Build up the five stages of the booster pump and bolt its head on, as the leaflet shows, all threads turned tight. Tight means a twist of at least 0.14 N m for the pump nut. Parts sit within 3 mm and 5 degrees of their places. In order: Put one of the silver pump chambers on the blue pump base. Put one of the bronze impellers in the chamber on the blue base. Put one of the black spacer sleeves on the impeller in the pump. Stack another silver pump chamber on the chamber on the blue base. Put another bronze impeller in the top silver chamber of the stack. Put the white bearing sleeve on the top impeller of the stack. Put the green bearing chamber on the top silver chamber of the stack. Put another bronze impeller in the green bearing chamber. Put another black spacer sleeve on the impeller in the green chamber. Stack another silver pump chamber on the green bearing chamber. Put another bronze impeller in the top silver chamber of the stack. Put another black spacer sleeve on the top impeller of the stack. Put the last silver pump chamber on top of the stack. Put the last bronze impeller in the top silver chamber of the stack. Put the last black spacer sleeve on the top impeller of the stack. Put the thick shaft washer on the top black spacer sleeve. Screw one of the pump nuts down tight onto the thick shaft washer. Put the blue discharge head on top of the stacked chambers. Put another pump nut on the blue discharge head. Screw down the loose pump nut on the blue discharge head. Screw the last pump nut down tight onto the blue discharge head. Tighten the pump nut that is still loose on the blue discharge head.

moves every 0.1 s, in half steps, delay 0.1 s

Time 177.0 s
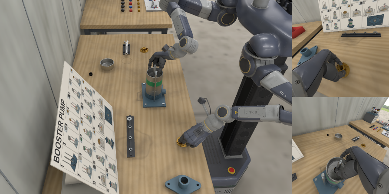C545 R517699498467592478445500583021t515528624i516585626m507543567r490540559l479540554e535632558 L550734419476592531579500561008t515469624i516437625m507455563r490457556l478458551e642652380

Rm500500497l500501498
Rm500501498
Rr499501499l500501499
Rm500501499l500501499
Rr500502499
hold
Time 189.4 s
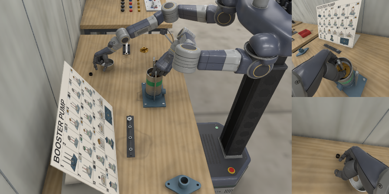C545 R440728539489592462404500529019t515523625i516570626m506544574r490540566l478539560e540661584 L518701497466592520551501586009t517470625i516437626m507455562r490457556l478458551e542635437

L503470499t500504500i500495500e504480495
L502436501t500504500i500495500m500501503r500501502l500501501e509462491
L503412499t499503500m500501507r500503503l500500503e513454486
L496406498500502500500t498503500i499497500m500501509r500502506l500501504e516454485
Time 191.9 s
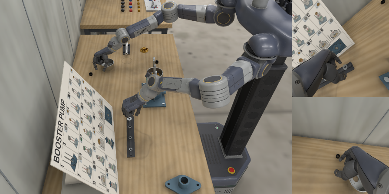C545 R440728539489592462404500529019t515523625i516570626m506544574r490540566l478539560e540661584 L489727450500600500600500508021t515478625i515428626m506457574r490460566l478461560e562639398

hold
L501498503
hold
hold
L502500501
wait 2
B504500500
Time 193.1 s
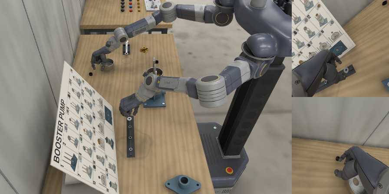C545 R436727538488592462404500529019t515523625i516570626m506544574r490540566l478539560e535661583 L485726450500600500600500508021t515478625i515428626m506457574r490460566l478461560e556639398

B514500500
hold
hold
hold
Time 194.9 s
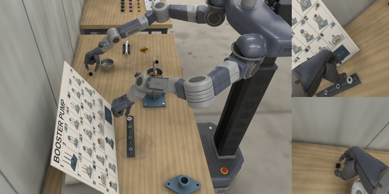C545 R428728538489592462404500529019t515523625i516570626m506544574r490540566l478539560e528661583 L477727450500600500600500508021t515478625i515428626m506457574r490460566l478461560e549639397

hold
hold
hold
R492514503
R484532506t500505500i499495500
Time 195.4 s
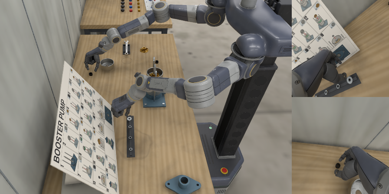C545 R428728538489592462404500529019t515523625i516570626m506544574r490540566l478539560e528661584 L477727450500600500600500508021t515478625i515428626m506457574r490460566l478461560e549639397

R491538505t500506500i499494500
R499532502t500506500i500493500
R502516501t500505500i501493500
Rt500505500i501493500
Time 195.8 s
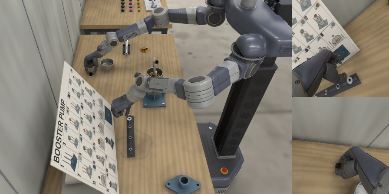C545 R425736539489592462404500529011t515528625i515564626m507544574r490540566l478539560e527666579 L477727450500600500600500508021t515478625i515428625m506457574r490460566l478461560e549639397

Rt500501499i500497499
Rt500505498i501494497m500500499r500500499l501500499
Rt501510497i502490496m500500497r500500497l501500497
Rt500509498i501492498
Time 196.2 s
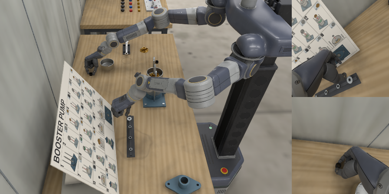C545 R425736539489592462404500529009t515529624i515561626m507544574r490540566l479539560e527667578 L477727450500600500600500508021t515478625i515428625m506457574r490460566l478461560e549639397

R506494501m500500497r500500497
R515472500t500505499i500496499m500500497r500500497l500500497
R530450501i501495499m500500497
R562454504t501506498i501494498m500500497r500501498e518450566
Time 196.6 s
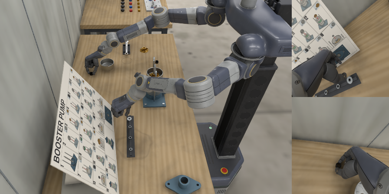C545 R426734539489592462404500529008t515530624i515561626m507544570r490540562l479539557e528665581 L477727449500600501600500508021t515478625i515428626m506457574r490460566l478461560e549639397

R588470505m500500497l500501499e531450576
R583482505i501493498r500501498l500501499e530468560
R563490503t501508498i501492498m500500497l500501498e524484540
R533494500t501510498i501491497m500500497r500501498
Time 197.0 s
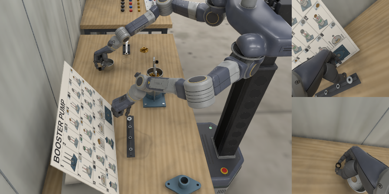C545 R441727540488592463404500529008t515529624i516561625m507544567r490541560l478540554e534655596 L477727450500600501600500508021t515478625i515428626m506457574r490460566l478461560e549639397

R512498499t501508499i501492498r500501498l500501498
Rt501507499i501494498m500501498
Rt501505499i501496499m499500500r499501499
Rm500500502r499501501l501500501 B499500500
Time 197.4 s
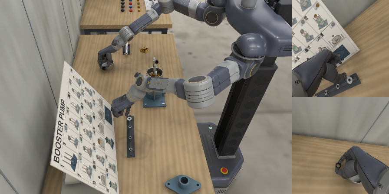C545 R445726540489592462404500529008t515529624i515561626m507544564r490541558l478541552e536654599 L477727450500600501600500508021t515478625i515428626m506457574r490460566l478461560e549639398

Rr500500501 B491500500
Rt500505499 B477500500
B468501500
B470501500
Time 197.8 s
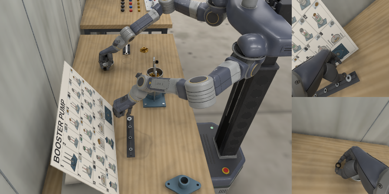C545 R449727540489592462404501529008t516530624i516561626m507544566r490542559l479541553e540654599 L480728450501600501600499508021t515478625i515428626m506457574r490460566l478461560e554639398

B482500500
hold
hold
hold
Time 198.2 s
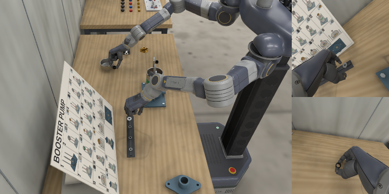C545 R460725541488592462404499529008t515529624i516561626m507544566r490542559l479541553e549654599 L492726450500600500600500508021t515478625i515428625m506457574r490460566l478461560e563639398

hold
hold
hold
hold
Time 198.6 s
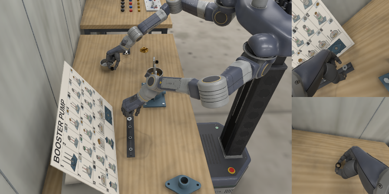C545 R458726541489592462404500529008t515529624i516561626m507544566r490542559l479541553e548654600 L490727450500600501600500508021t515478625i515428626m506457574r490460566l478461560e562639398

hold
hold
R506470496
R517438492500502500500
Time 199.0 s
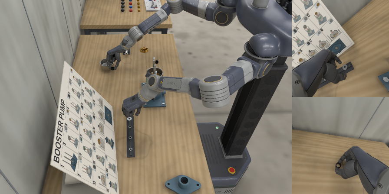C545 R458726541489592462404500529008t515529624i516561626m507544566r490542559l479541553e548654599 L490727450500600500600499508021t515478625i515428625m506457574r490460566l478461560e562639398

R540430476500510500500e503456508
R560436457500518500500e500452500
R571442447500522500500t500506498i500494498m500500501r500500501l500499501
R577448443500524500500t501507498i501493498
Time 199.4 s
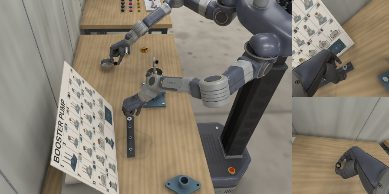C545 R464714537487592463406500534008t515529624i516561626m507544566r490542559l479541553e550645601 L490727450500600500600500508021t515478625i515428625m506457574r490460566l478461560e562639398

R579450444500524500500t501508498i501492498m500500499r500501499l500500499
R579450444501524498500t501509498i501491498m500500498e479466464
R578448441501524498500t501510497i501490497m500500497r499501497e473464452
R578448441500524500500t501511497i502488496l500501499e472468445
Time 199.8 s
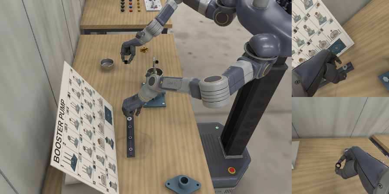C545 R482702524479592466415500552008t516530624i516561626m507544565r490542558l478541553e547638597 L490727450500600500600500508021t515478625i515428625m506457574r490460566l478461560e562639398

R580450442500524500500l500501499e471472438
R580450442501524498500m500501499e471474429
R578450441501524498500e473476421
R577450443501522498500e477478417
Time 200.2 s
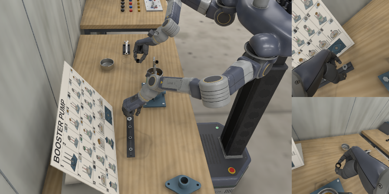C545 R498690512473592471426500567008t516530624i516560626m507545563r489543557l478542551e541631584 L490727450500600500600500508021t515478625i515428626m506457574r490460566l478461560e562639398

R575452447501522498500e482480415
R569458450501522498500e486484416
R553482463501518498500e490496431
R532506478500514500500e496492456
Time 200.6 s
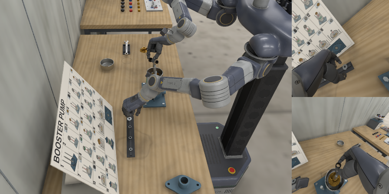C545 R514680500469592476438499579008t516530624i516560626m507545563r489543557l478542551e537627566 L490727450500600501600500508021t515478625i515428625m506457574r490460566l478461560e562639398

R515510491t501510497i501491497e501490478
Rt500506499i500495499
R501500503499500497500t500505499i500496499m499499502r500500501l501499501
Rr500499502
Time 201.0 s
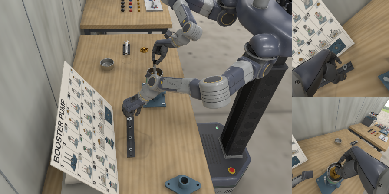C545 R518681497467592478443499582008t516530624i515561626m507545563r489543557l478542551e537625560 L490727450500600501600500508021t515478625i515428626m506457574r490460566l478461560e562639398

Ri501494498m500499503l501499502
hold
hold
hold
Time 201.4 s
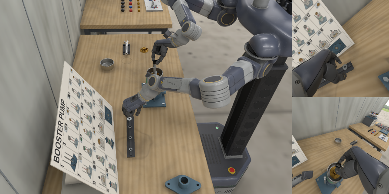C545 R518681497468592478443500582008t515530624i515561626m506544565r490542558l479541553e537626560 L490727450500600501600500508021t515478625i515428626m506457574r490460566l478461560e562639398

hold
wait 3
R503512503
R504524506
R502532505
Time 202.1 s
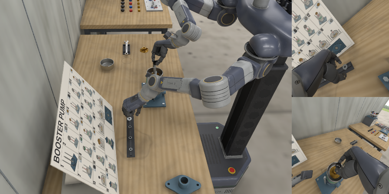C545 R518683497468592478443500582008t515530624i515561625m507544566r490542559l479541553e537626560 L490727450500600501600500508021t515478625i515428625m506457574r490460566l478461560e562639398

R503536503
R502530501499500502500
R502524501
R504522502
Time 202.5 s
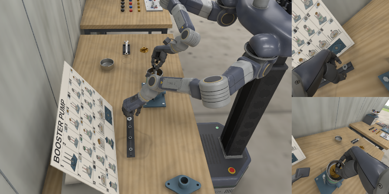C545 R518690498468592478443500582008t515530624i515561625m507544566r490542559l479541553e536630560 L490727450500600501600500508021t515478625i515428625m506457574r490460566l478461560e562639398

R504522502e498508495
R502520501e499502497
R502520501e498508499
R501522503
